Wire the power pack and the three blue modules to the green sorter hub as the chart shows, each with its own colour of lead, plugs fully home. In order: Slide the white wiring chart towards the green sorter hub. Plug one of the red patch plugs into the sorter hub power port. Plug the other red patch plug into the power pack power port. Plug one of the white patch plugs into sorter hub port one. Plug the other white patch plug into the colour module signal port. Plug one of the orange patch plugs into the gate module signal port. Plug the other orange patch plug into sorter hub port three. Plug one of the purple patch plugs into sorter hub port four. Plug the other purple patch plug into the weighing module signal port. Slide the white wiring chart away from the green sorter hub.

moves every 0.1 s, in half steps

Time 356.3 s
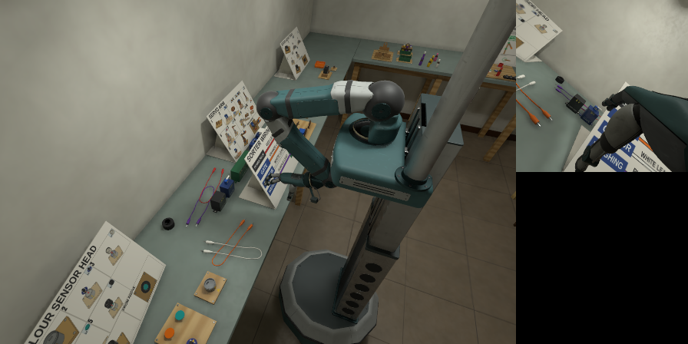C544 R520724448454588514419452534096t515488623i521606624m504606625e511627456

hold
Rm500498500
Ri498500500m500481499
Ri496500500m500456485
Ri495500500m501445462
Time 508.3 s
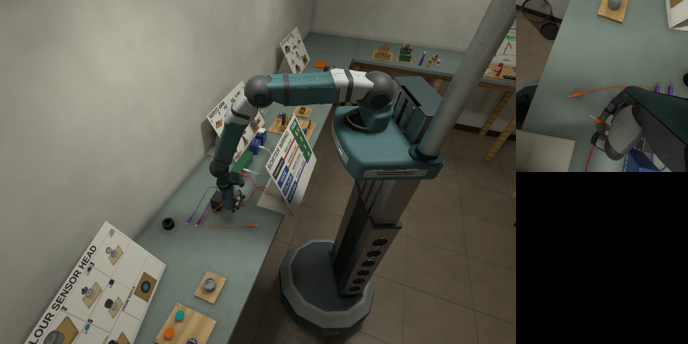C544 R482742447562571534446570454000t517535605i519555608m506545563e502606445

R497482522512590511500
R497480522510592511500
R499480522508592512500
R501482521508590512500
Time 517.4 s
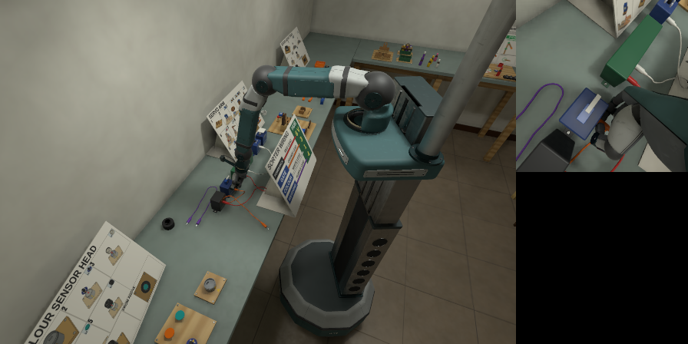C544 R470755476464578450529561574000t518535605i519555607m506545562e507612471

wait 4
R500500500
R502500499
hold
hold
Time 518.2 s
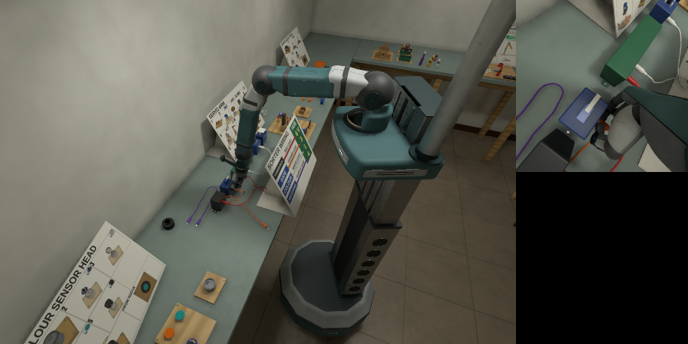C544 R470755476464578450529561574000t519535605i519555607m506545562e507612471

hold
Rt502510496i502489492
Rt499500500i500499500
Rt500498500i500502500
Rt500496500i499504500
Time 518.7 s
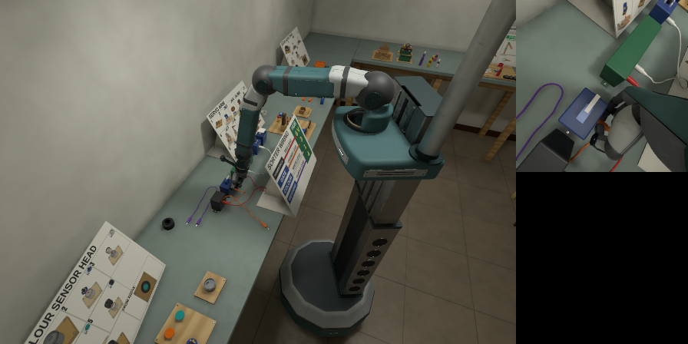C544 R470755476464578450529561574003t518533606i519557608m506545562e507612471

Rt500492501i499510500m500499503
Rt500492502i499510500m500499506
Rt499497500i499506500m500500507
Rt499501499m500500506
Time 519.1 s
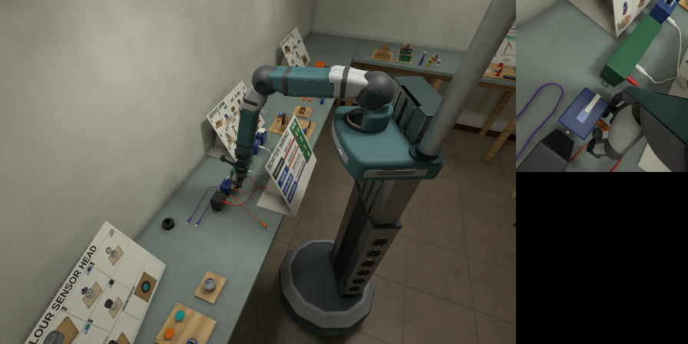C544 R470755476464578450529561574014t518526607i518566607m506544569e507612471

R508490504m500500506
R520472508500502500500
R526460508500504500500t500501500
R531456498m500500501
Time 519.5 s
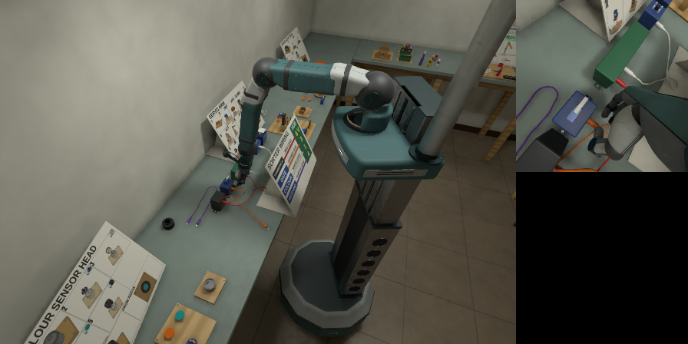C544 R475749478463578450530561573012t517528606i518566607m506544573e507606473

R525464492
R511482494
hold
R500500500
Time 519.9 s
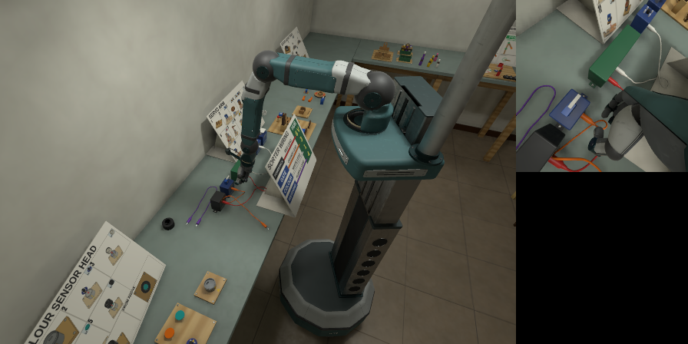C544 R477745477463578450530561573012t517528606i518566607m506544574e508601473

hold
R500500500
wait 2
R500488494503488501500t500498500i500501500
R503472484505474503500
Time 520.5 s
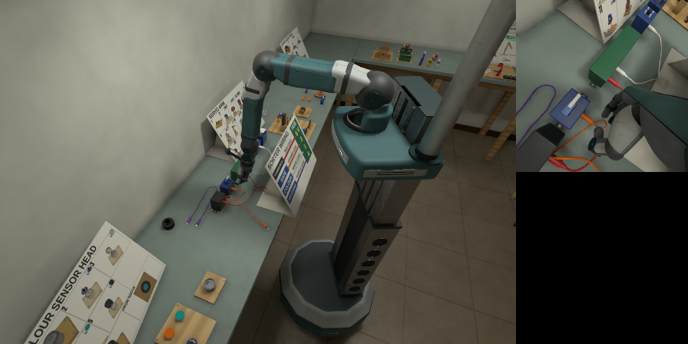C544 R477745476464579449528561575012t517528606i517566607m506544574e508600473

R504456473508456504500
R505448465510442505500
R506444456513432506500
R508444449515426506500
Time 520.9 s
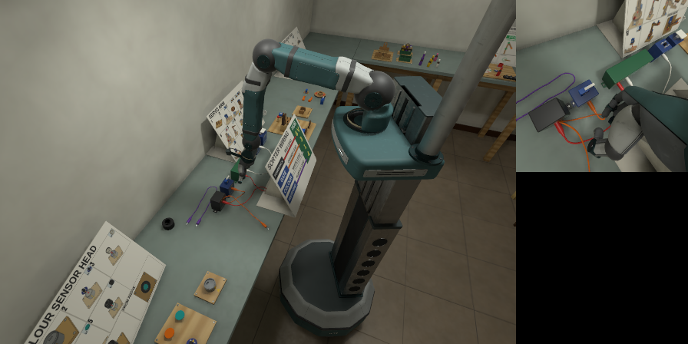C544 R479734469483582445493555583014t517526606i517567607m506544574e508589469

R506450443516422505500
R507456439517420507500
R509464434519418506500
R511470431521416506500
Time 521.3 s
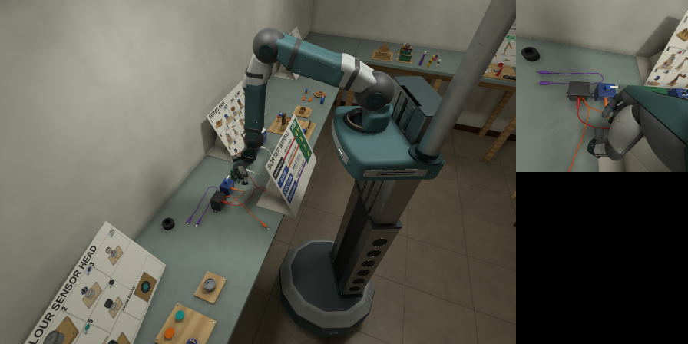C544 R482725458509588454444543571014t517526606i517567607m506544574e508579460

R512476429522414508500
R514482428524414509500
R516492429524414509500
R520502434525414511500
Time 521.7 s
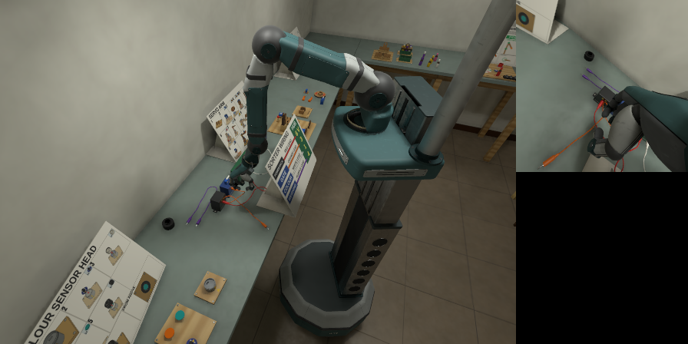C544 R486721445525595482409529529014t517526606i517567607m506544574e508575449

R525516441528416514500
R532532449529418518500
R533546459528424520500
R537560471528432522500
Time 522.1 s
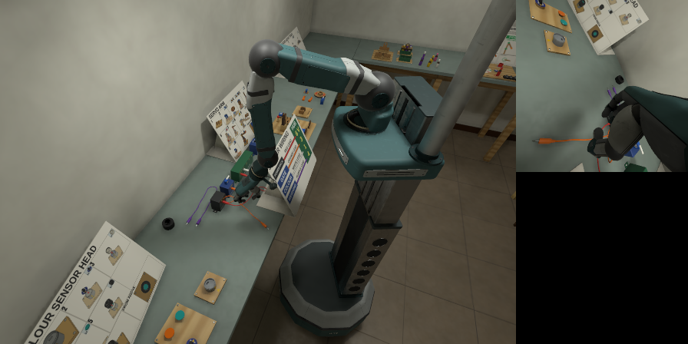C544 R491727436514598516405517476014t517526606i517567607m506544574e505582438

R539572483528440522500
R537582492527446523500
R535582499525454523500
R532576502524462521500
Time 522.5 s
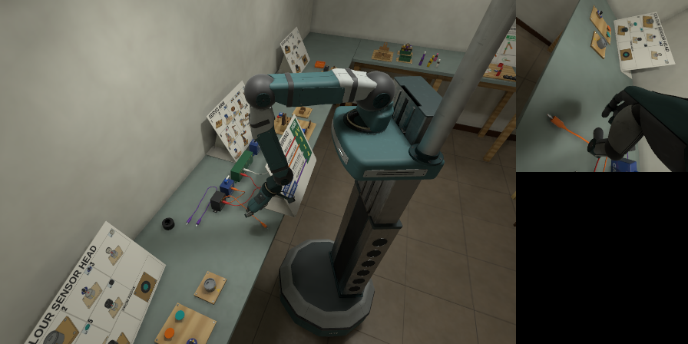C544 R498743435487593536419511442014t517526606i517567607m506544574e502605433

R526558502518472515500
R517538501512482511500
R509518501
hold
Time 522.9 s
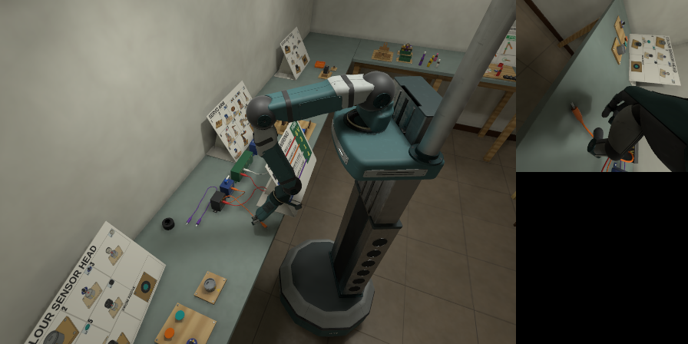C544 R501752435474587542427511432014t517526606i517567607m506544574e503618432

R500500500
hold
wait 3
R510514492500496500500
R518528485500494500500
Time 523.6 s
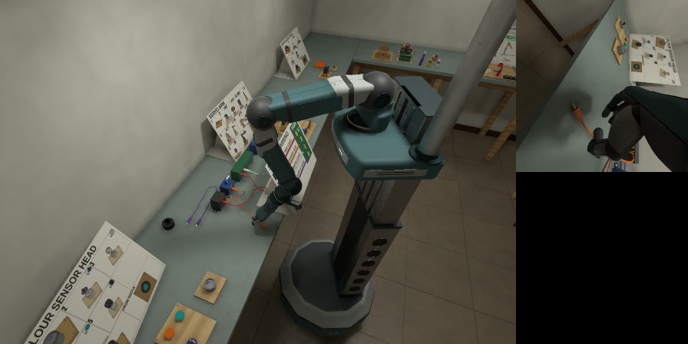C544 R502753435474587541428511431014t517526606i517567607m506544574e503620431

R522536484500494500500
R519538487500494500500
R514536491
R505528496
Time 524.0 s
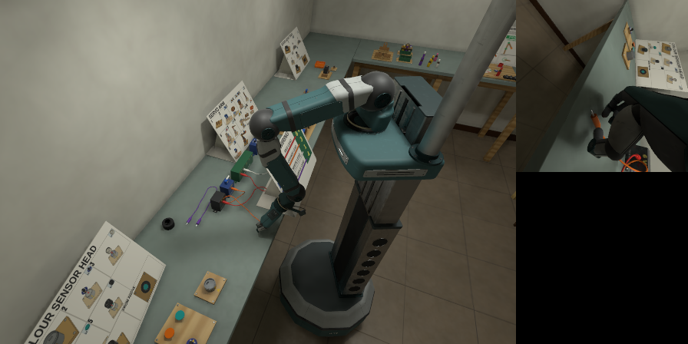C544 R506761432472587541431511429014t517526606i517567607m506544574e505628429

R501516497
hold
Ri500501501
hold
Rt500505500i500496501
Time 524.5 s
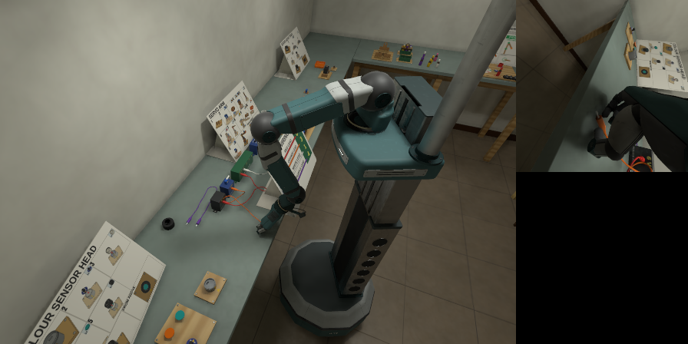C544 R506763432472587540431510429014t517526606i517567607m506544574e506630428

hold
Ri501495500
Ri501495500
Rt501502500i501495500
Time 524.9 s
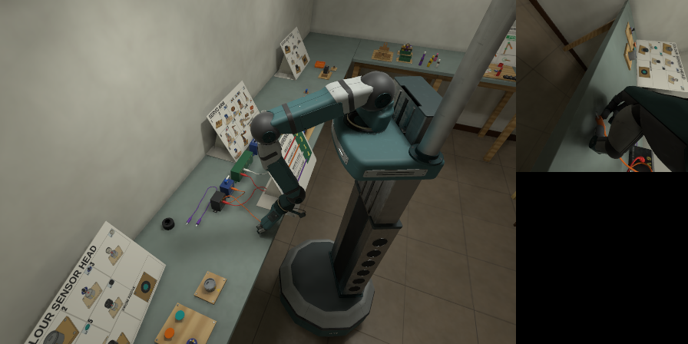C544 R506763432472587540431510429006t517531606i518561607m506544574e506630428

Ri500496500
R501502502t500503500i500496500
Rt500503500i501496500
Rt500503500i501496500
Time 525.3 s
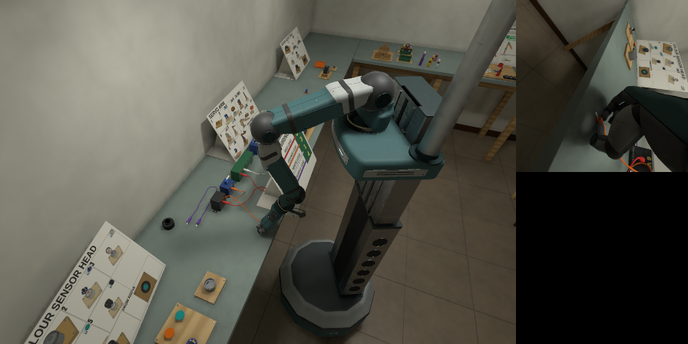C544 R505763432472587540431510429001t518534606i519557607m507544574e506630428

Rt500502499i500497499
Rt501511494i502490494m500500498
Rt503519488i504483488m500500497
Rt503521486i504481486m500500497
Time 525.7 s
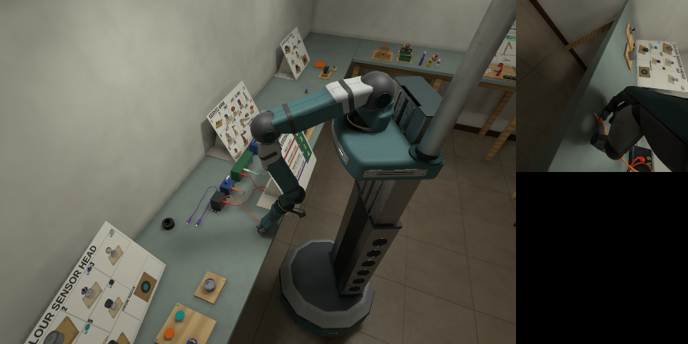C544 R506763432472587540431510429001t518535607i519557607m507544571e506630428

Rt503522485i504480486m500500497
Rm500500497
Rm500500497
Rm500500497
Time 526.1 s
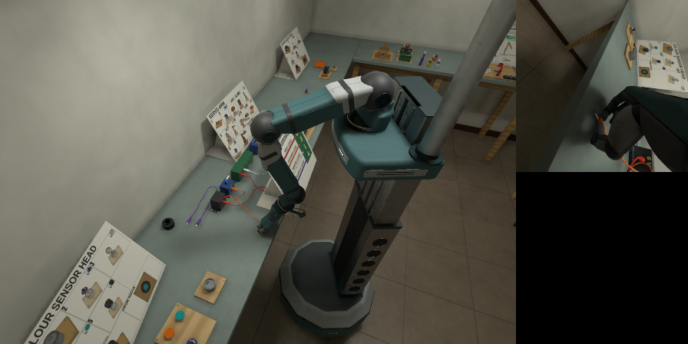C544 R506763432472587540431511429001t518535607i519557607m507544568e506630428

R501498502
R500480500500502500500m500500497
R497460497496504499500t503521485i504481487m500500497
R491460491486516496500t502517488i503484490m500500497
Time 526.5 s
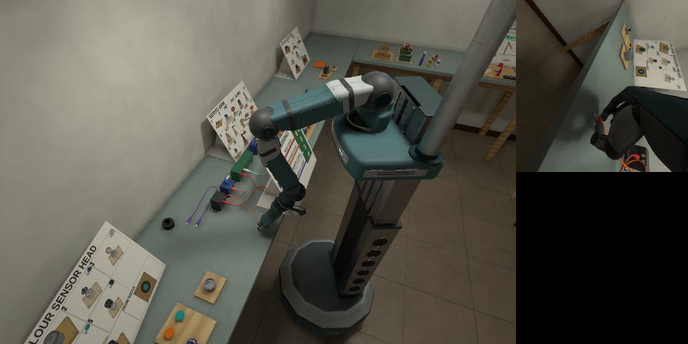C544 R505758431474588539429509430001t518535607i519557607m507544564e505626428

R482472485475530494500t501513491i502488493m500500497
R475484477463544489500t500511493i501490495m500501498
R472492472456554487500i500490495
R470494468453558486500t501511494i499489493
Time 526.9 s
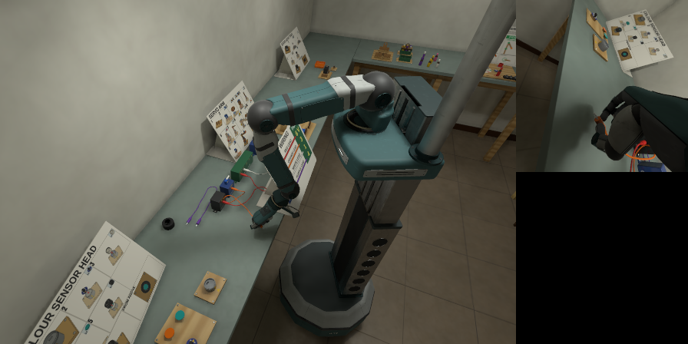C544 R501755425491598518410500457001t517535606i519557608m507545562e504619427

R473496469453558486500t503514492i503486491
R476500472461550490500t503516491i504484490m500500501
R484506476470538491500t503518489i504483488
R491520480482520496500t503520487i504481486
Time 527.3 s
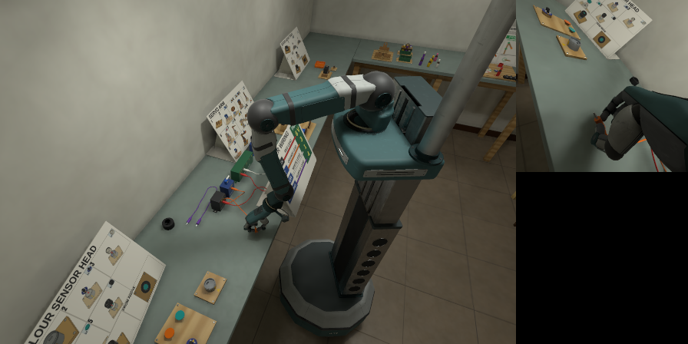C544 R496756419500600493401500489001t517535606i518557608m507545563e504617425

R497534480493504498500t503517490i504484489
R503534482t502513493i503487492m500501498
R503526484500496500500t502510494i502490493m500501499
R503518484500494500500
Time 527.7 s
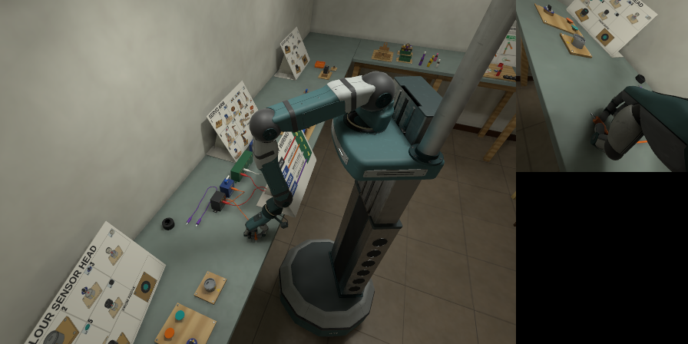C544 R497762415501600492401500487002t518535606i518557608m507546561e506623423

R503516484
hold
Rt501512494i502489494m500499501
Rt501514492i503487493
